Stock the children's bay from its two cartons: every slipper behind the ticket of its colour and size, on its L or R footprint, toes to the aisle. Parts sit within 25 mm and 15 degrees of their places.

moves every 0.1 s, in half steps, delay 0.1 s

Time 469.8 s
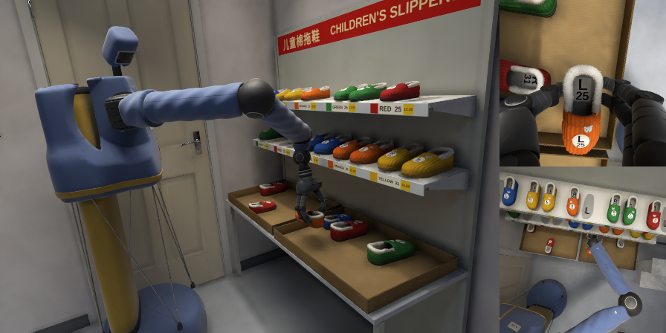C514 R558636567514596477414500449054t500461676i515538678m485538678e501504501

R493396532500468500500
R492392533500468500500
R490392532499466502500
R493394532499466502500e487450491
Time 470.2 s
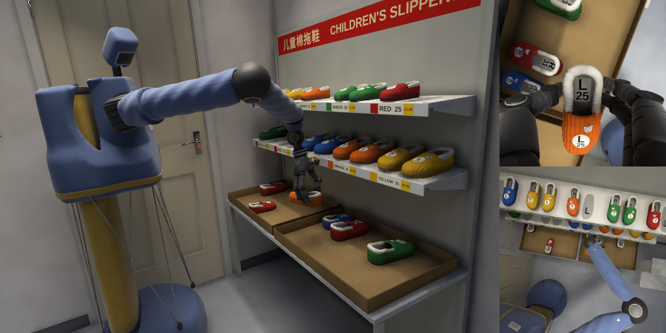C514 R556614574520596481429500430054t500461676i515538678m485538678e498492498

R493394532502468501500e484448489
R493394532502468501500e484452491
R490394532499466502500e484452491
R492392533499466502500
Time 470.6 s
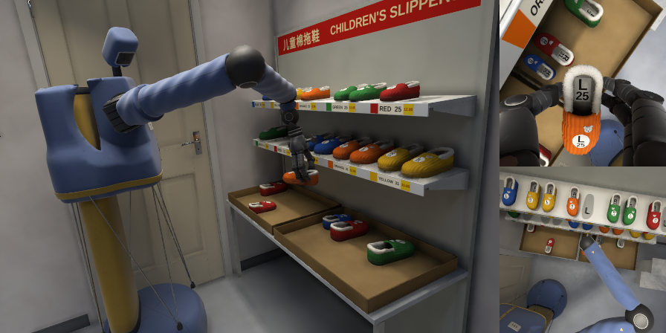C514 R555592580524596486449500414054t500461676i515538678m485538678e495480496

R492392533500468500500
R493394532500468500500
R493394532499466502500e484456499
R492394533499466502500e483452500
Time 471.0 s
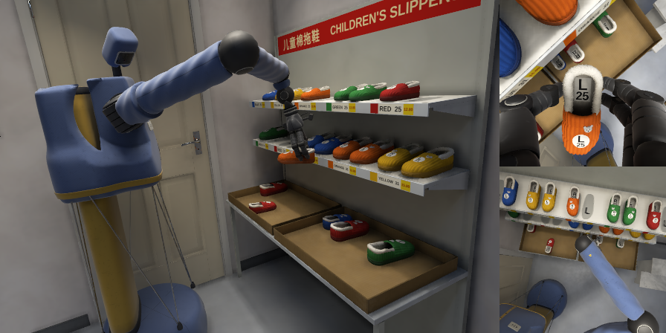C514 R554569587526596492472500404054t500461676i515538678m485538678e491470496

R492394533502468501500e481452499
R493394532502468501500e480452501
R493394532500468500500e479450505
R493392532500466500500e478448507
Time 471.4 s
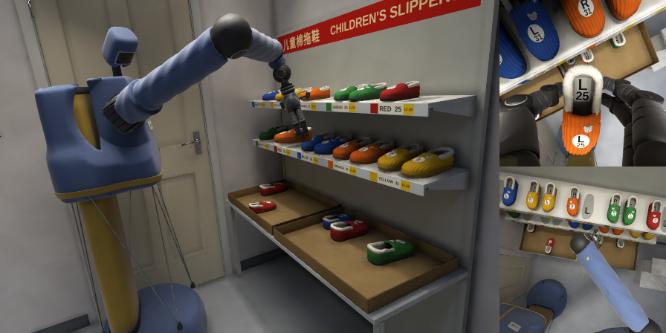C514 R552547594527596499497500400054t500461676i515538678m485538678e486458496

R490394532500466500500e479448510
R491396530500468500500e477446513
R493396532500468500500e466428518
R497400532502470501500e453408526
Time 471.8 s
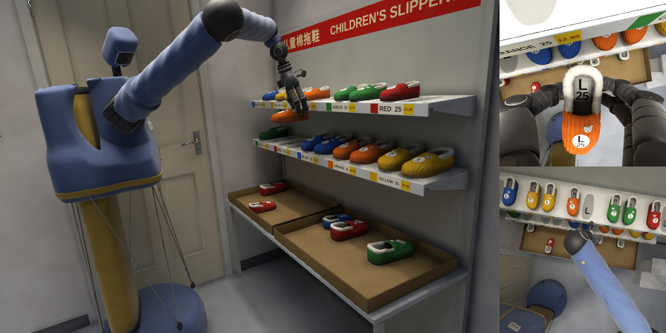C514 R551525600527596506522500402054t500461676i515538678m485538678e480444499

R503404534502472501500e446398536
R526430537500478500500e458410554
R552456541500484500500e488444567
R578484546500492500500e522484574
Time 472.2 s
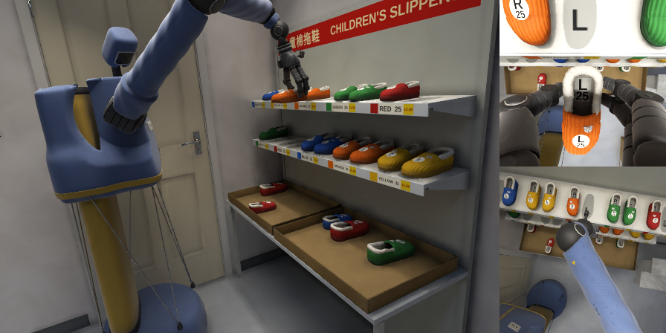C514 R555507608524596511540500409054t500461676i515538678m485538678e472425511

R592500546e542506577
R596508547e548514582
R594508547e546518585
R591506548
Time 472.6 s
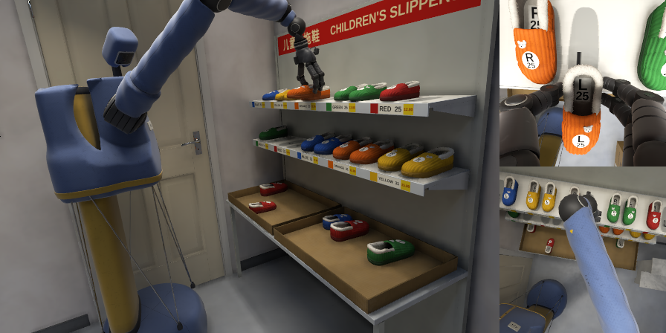C514 R575508618523597511542500409054t500461676i515538678m485538678e480426530

R589506547
R579510540e545540582
R562516533e539542563
R541518521
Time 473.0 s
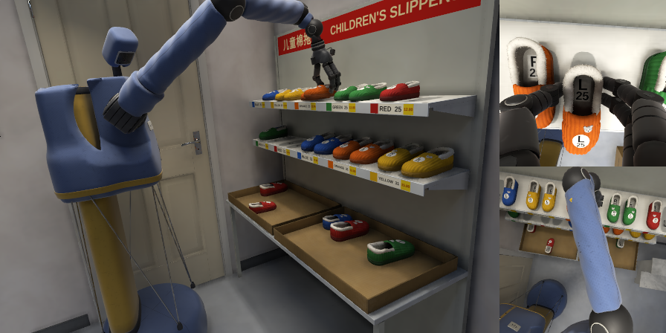C514 R594510627523597511543501410054t500461676i515538678m485538678e489432548

R521516512
R505508503
R499504502
hold
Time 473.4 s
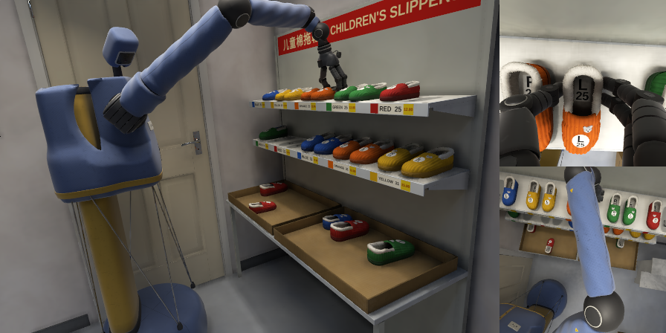C514 R598512629524596511542500409054t500461676i515538678m485538678e490434551

hold
Rt500515497i500488498m500488498
Rt500506499i500495499m500495499
Rt500499500i500501500m500501500
Rt500498500i500502500m500502500
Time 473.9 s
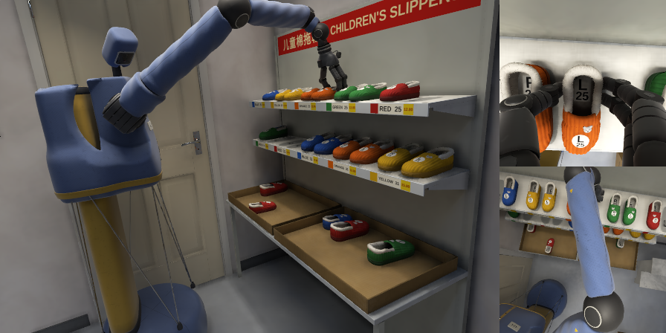C514 R599513629524596511542500409056t500460677i515538678m485539678e490434551

Rt500497500i500503500m500503500
Rt500496500i500504500m500504500
Rt500496500i500504500m500505500
Rm500503500
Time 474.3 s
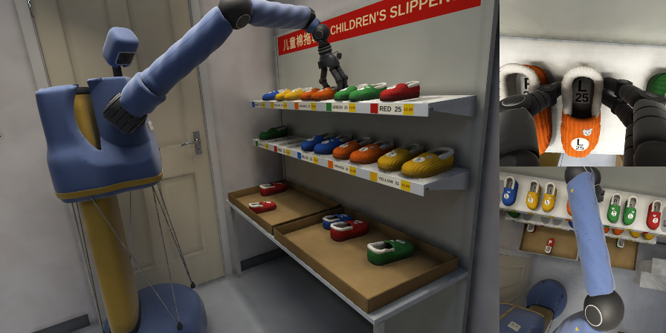C514 R599514629524596511542500409064t500456677i515542678m485543678e491434551

R494492501m500501500
R494482501
R493466500
R486450493
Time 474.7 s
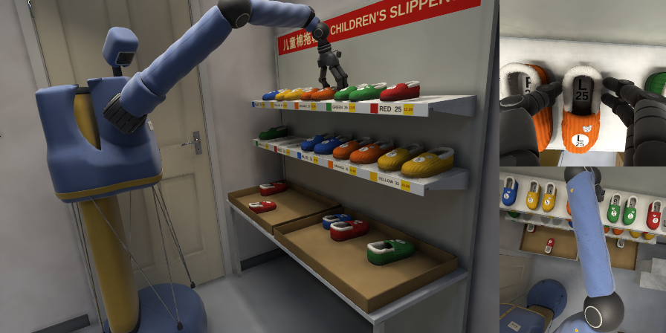C514 R598510629524596511542500409066t500455677i515543678m485544678e490432551

R475442480
R456456458
R439476434
R429488420
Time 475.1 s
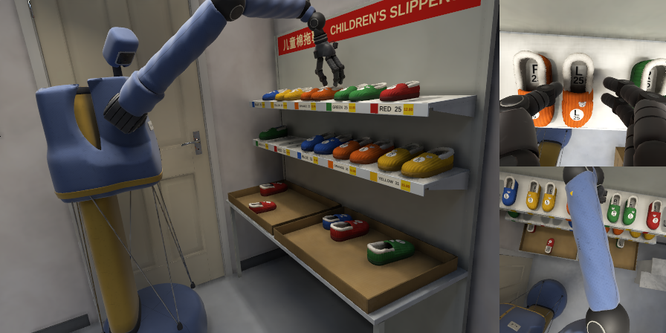C514 R590502620525596511542500409066t500455677i515543678m485544678e484427539

R427492418
R426494420
R427494423e462500403
R426498420e459504404
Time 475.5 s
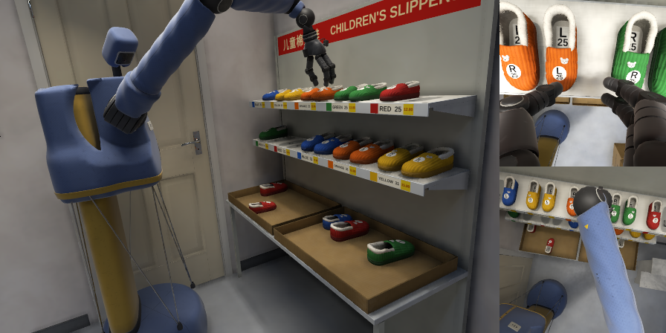C514 R575501602525596512542500409066t500455677i515543678m485544678e475426515

R430504418e461514405
R443528417500500500500
R461554422
R485576437500500500500
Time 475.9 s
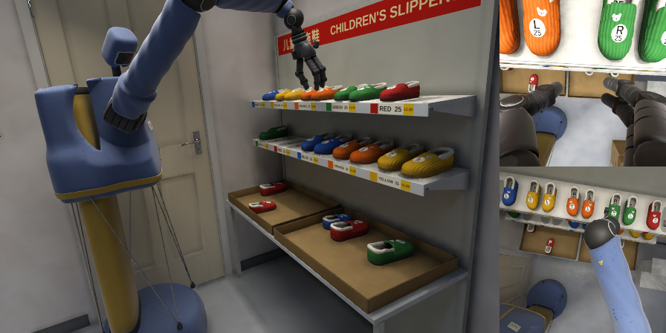C514 R563507584526596512542500409066t500455677i515543678m485544678e467431494

R504590452501502498500
R513596463502502497500e510558454
R517596465e510554461
R515594464501502496500e512560462
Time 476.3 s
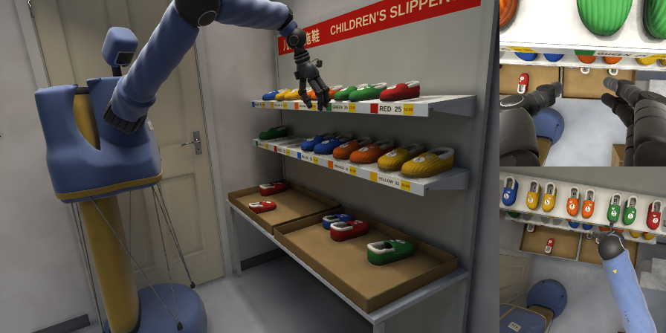C514 R567528575528595513541500409066t500455677i515543678m485544678e468443484

R515596464502502494500e519584455
R518598464e519590455
R521598463502500497500e513576463
R518596466502502494500e507564468
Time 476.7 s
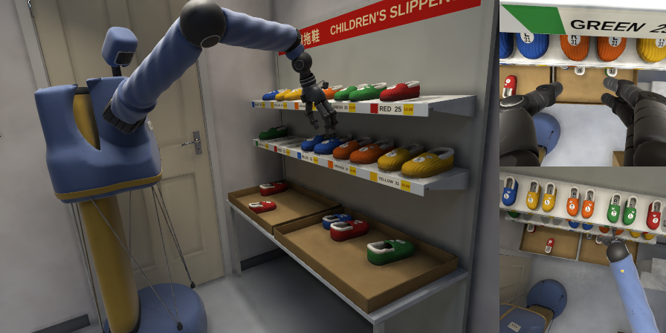C514 R571550566530594514540500409066t500455677i515543678m485544678e472459476

R515594467502502494500e503558471
R517596465502502494500e504558473
R518598464e504556476
R519596465502500494500e503556478
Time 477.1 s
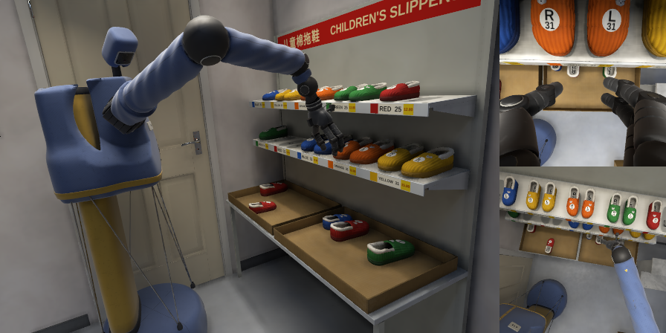C514 R576571559533593514539500408066t500455677i515543678m485544678e473470471

R519596465502500494500e502554480
R519596465503502495500e504552483
R518596464503502495500
R518596464502502494500
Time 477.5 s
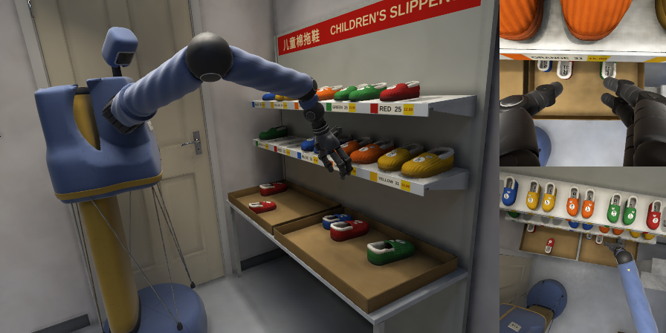C514 R581593551536592515538500408066t500455677i515543678m485544678e474480467

R519596465502502494500
R519596465502500494500e509546497
R519594465502500494500
R521594466502502494500
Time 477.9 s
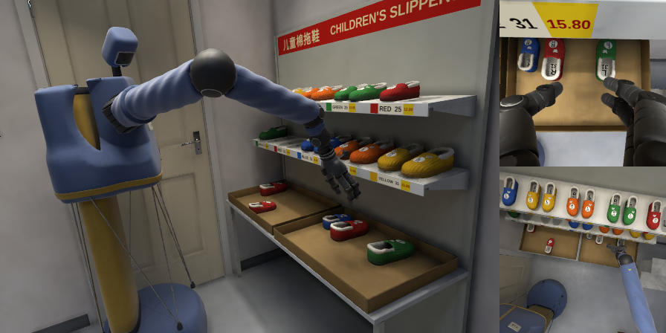C514 R586615543539591516538500407066t500455677i515543678m485544678e475490467

R524596465502502494500
R533592467503502492500
R542588468e527546524
R553582473502500494500e539544539
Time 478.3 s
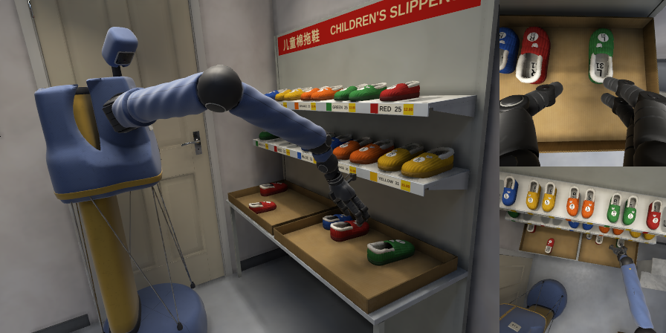C514 R593636535542589516536500407066t500455677i515543678m485544678e480500469

R565572479503500492500
R575560483503502492500
R578546488502502494500
R566528497502502494500e536548547
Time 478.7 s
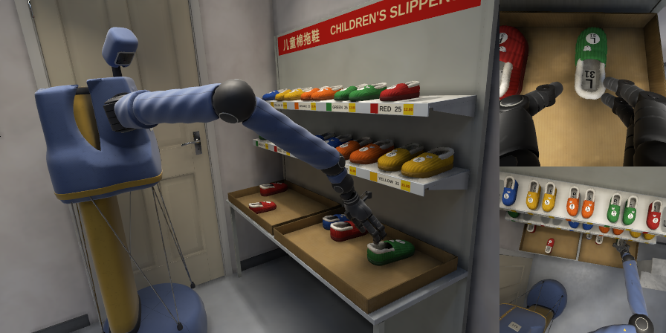C514 R609651531545588517536500407066t500455677i515543678m485544678e488509479

R548512501e520548528
R523502501e510536514
R506496502499500497500
hold
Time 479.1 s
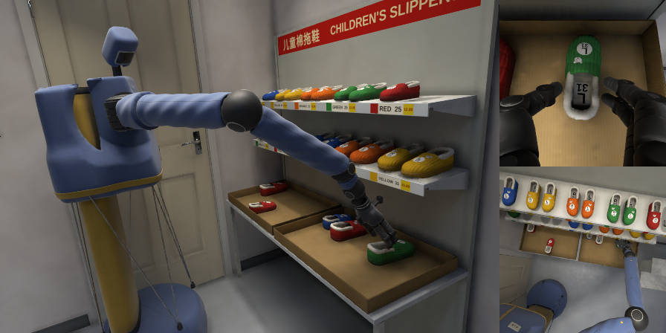C514 R615653530546587518535500406066t500455677i515543678m485544678e490515482

hold
hold
hold
R498510503t500492500i500508500m500507500
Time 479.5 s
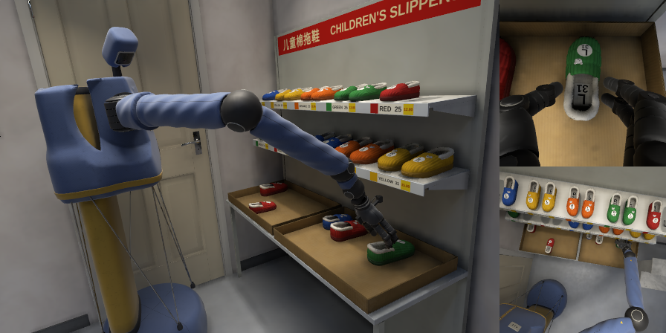C514 R616653531547587518535500406066t500455677i515543678m485544678e490515482

R495524504t500488500i500512500m500512500
R495542504i500511500
R496554502
R497548501
